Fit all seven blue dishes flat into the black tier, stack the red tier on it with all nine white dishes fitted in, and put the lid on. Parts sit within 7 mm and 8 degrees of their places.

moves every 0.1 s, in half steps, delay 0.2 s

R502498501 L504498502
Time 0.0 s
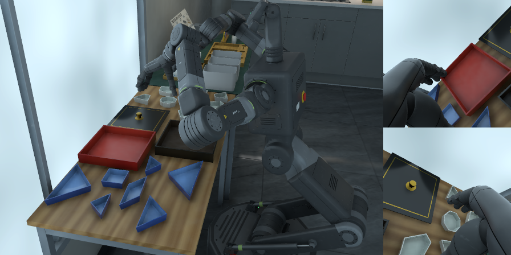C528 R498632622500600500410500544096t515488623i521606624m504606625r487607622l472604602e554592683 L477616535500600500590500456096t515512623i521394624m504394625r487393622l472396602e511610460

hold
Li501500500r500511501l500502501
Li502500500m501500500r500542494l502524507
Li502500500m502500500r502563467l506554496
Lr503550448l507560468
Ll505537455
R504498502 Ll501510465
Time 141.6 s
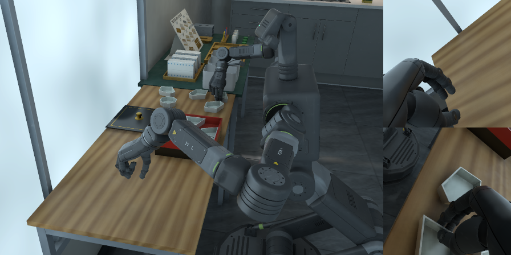C528 R544688679504599512465512407000t515539624i523553625m506553625r490541563l479540557e614619667 L464652464500600500598500479023t516472625i524434625m506434625r490459566l479461559e542617402

R496446485500506500500i499493497r500500497l500500498
R488440468500514500500
R477444444500524500500r500500497l500500498
R467454422500534500500e520494494
R461460406500540500500
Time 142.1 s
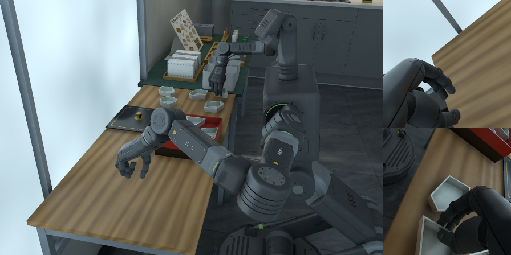C528 R542679675505599511460512409000t515539624i524552625m506553625r490540559l479540554e616617667 L464652464500600500598500479023t516472625i524434625m506434625r490459566l479461559e542617402

R459466400500542500500r499501498l500501498
R459468400498544499500
R461468401497544501500
R461468401499542502500r500502499l500501499
R461470401499542502500
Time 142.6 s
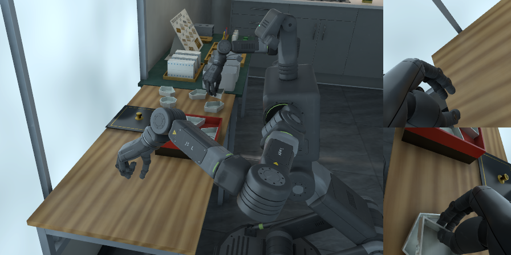C528 R533670654509599509433513427000t515540624i524552625m506553625r490541556l478541551e619616666 L464652464500600500598500479023t516472625i524434625m506434625r490459566l479461559e542617402

R459472400500544500500
R459472400498544499500
R458474402498544499500
R460474403499544502500
R460480403499544502500e386546505
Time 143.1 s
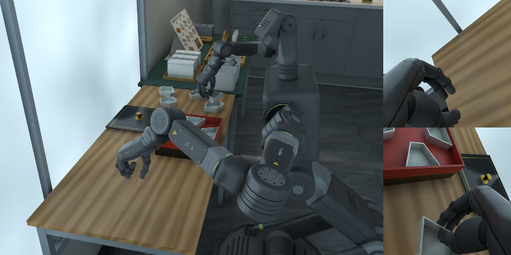C528 R524664630511599506412513454000t515540624i524552625m506553625r490543556l478542550e612619668 L464652464500600500598500479023t516472625i524434625m506434625r490459566l479461559e542617402

R461486401500544500500e368544500
R459492400500544500500
R459498400500544500500
R460500403500544500500
R463504402498542499500
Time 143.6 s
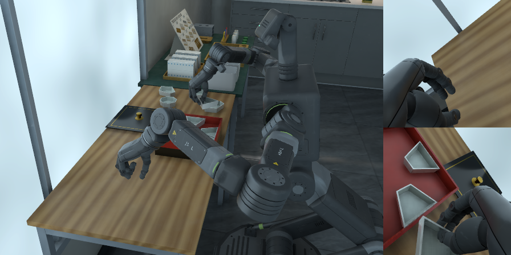C528 R514661607512599502402512487000t515539624i524552625m506553625r490543556l478542550e585630669 L464652464500600500598500479023t516472625i524434625m506434625r490459566l479461559e542617402

R463506402500542500500e350508428
R461506401500542500500e363476420
R461506401500544500500e374446415
R463508402500544500500e387430410
R464508405499544502500e399424402
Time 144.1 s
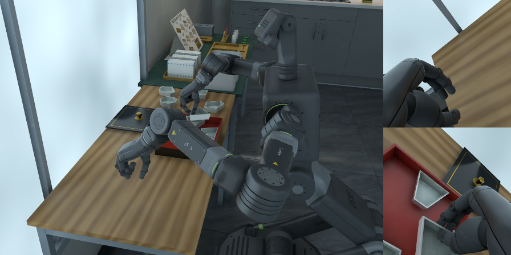C528 R504662584513599497403513521000t515539624i524552625m506553625r490543556l478542550e549633655 L464652464500600500598500479023t516472625i524434625m506434625r490459566l479461559e542617402

R465508407499542502500e413420395
R469506418499538502500e432424402
R475504434500530500500e452440417
R486502458498520499500e473462444
R493500481
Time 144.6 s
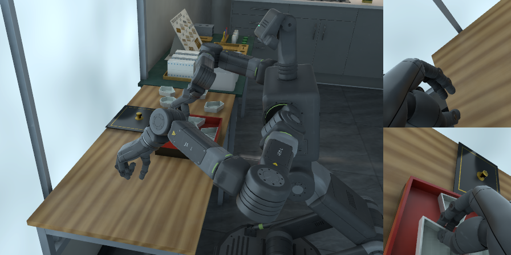C528 R496664562511599494415512552000t515539624i524552625m506553625r490543556l478542550e526616632 L464652463500600500598500479023t516472625i524434625m506434625r490459566l479461559e542617402

hold
hold
R504498502
hold
hold
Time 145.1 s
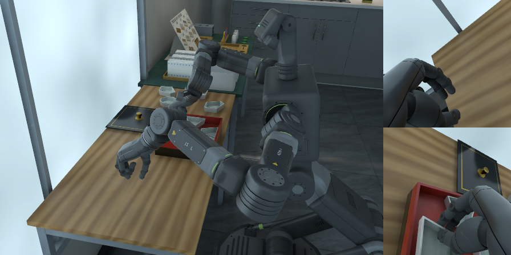C528 R494665558511599493419513557000t515539624i524552625m506553625r490543556l478542550e523611625 L464652464500600500598500479023t516472625i524434625m506434625r490459566l479461559e542617402

R504498502
R505498504
hold
hold
hold
R502506501499504497500e499496497
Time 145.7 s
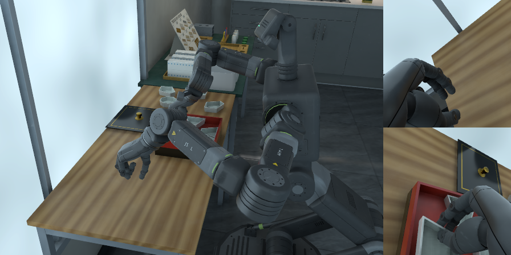C528 R494665558511599492419513557000t515539624i524552625m506553625r490543556l478542550e523611626 L464652463500600500598500479023t516472625i524434625m506434625r490459566l479461559e542617402

R501516503498508495500e498494495
R499526502498508495500e498492495
R501532503e498500495
R502532501e497508497
R504532502e496516498
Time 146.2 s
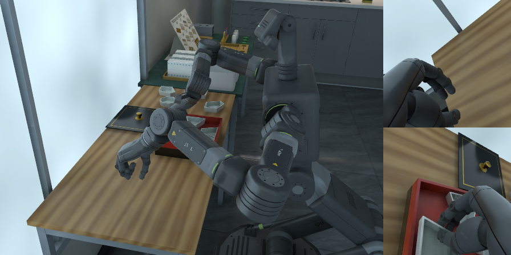C528 R494669558513599491421516560000t515539624i524552625m506553625r490543556l478542550e523610625 L464652463500600500598500479023t516472625i524434625m506434625r490459566l479461559e542617402

R502528501
R502520501
R502514501
R502510501
hold
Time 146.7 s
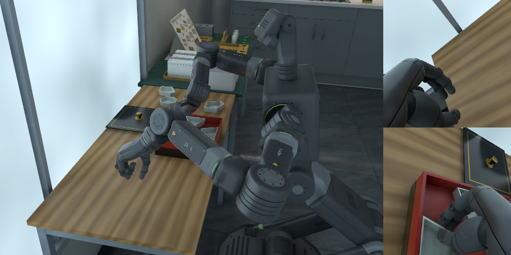C528 R494675558513599491422516560000t515539624i524552625m506553625r490543556l478542550e522613625 L464652463500600500598500479023t516472625i524434625m506434625r490459566l479461559e542617402

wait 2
Rt501510496i498495498m500496498
R502496501t500503499i499498500m500499500
R504494502t500499500i500501500m500501500
Rt500499500i501501500m500501500
R501494503t500499500i500502500m500502500
R501492503t500498500i500503500m500502500
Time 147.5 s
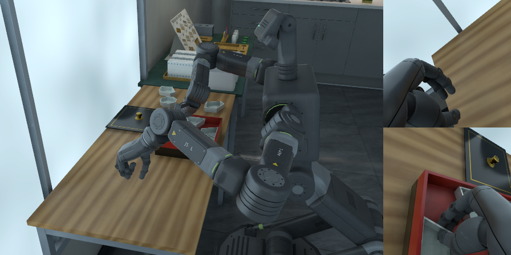C528 R494676558513599491421516560001t515538624i523553626m506554625r490543556l478542550e522614625 L464652463500600500598500479023t516472625i524434625m506434625r490459566l479461559e542617402

R501474503t500495500i500506500m500506500r500499501l500499501
R503456503t500492500i500510500m500509500r500499502l501497503
R502446516499502502500r500498506l500499504
R500450535501502503500r500499504l500499503
R497464571502504505500t501498500l501499505e536478551
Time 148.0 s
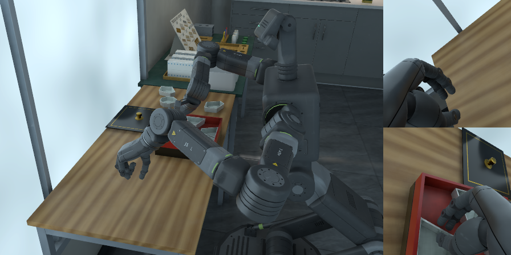C528 R494672559513599491421516560013t514533624i524560625m506561625r490542557l478541552e522612625 L464652463500600500598500479023t516472625i524434625m506434625r490459566l479461559e542617402

R494478600506504507500m500501500r500498503l501499504e551484571
R492488619506506507500r500498503l501500504e563492583
R491490623506506507500r500499503l500500502e569500581
R491490621506508507500e571504576
R491490621507508508500r500501501e575504571
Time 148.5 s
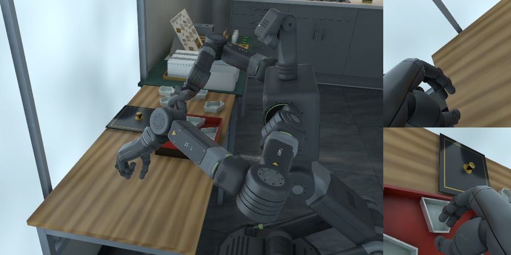C528 R493665575509599493423511563021t515529624i524565625m506565625r490539563l479539558e532608638 L464652463500600500598500479023t516472625i524434625m506434625r490459566l479461559e542617402

R493492622507508508500r500501501e578506566
R493494622507506508500r500501501e580510560
R492496624507506508500r500500501e579514553
R491498623507506508500e576516545
R491506621507508508500e572518539
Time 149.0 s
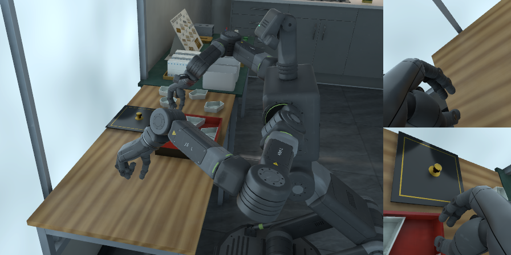C528 R490663604503600498426504567022t515529624i524565625m506565625r490540565l479539559e550609655 L464652463500600500598500479023t516472625i524434625m506434625r490459566l479461559e542617402

R491510621507508508500e570518534
R492518619507506508500
R490520619507506508500
R492524619507506508500
R493524618507508508500
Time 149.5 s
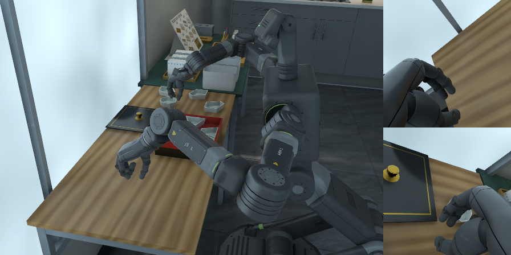C528 R487665633497600503430496571022t515529624i524565625m506565625r490540566l479539559e567613664 L464652463500600500598500479023t516472625i524434625m506434625r490459566l479461559e542617402

R493526618507508508500e545512512
R491526617507506508500
R491528617507506508500
R491532617507506508500
R491530612507506508500
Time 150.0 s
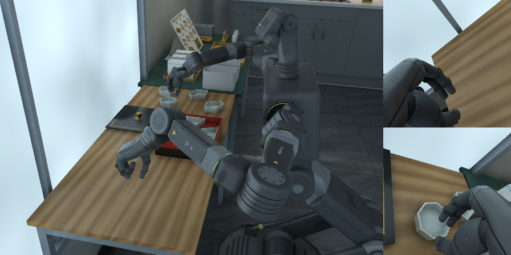C528 R485671661492599509434488574022t515529624i524565625m506565625r490540566l479539559e579617668 L464652464500600500598500479023t516472625i524434625m506434625r490459566l479461559e543616402

R491528608506506507500
R493522589506506507500
R495516566
R498506534503502503500
R499500513
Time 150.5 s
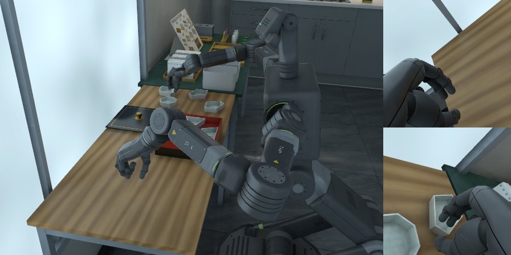C528 R483679687488598515439481577022t515529624i524565625m506565625r490540566l479539559e582621669 L464652464500600500598500479023t516472625i524434625m506434625r490459566l479461559e543616402

hold
hold
hold
hold
hold
R502496496
